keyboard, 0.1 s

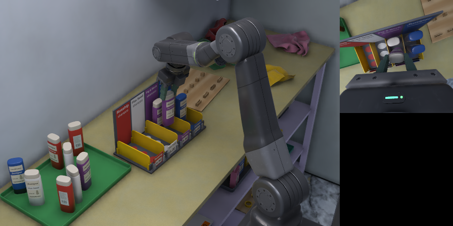R -2 1020 1554, -18 97 18, 73 0 69, 42. Base. Camera 1212, 0 58 82, 100 0 0

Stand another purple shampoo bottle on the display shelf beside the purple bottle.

> f7 q3 x3
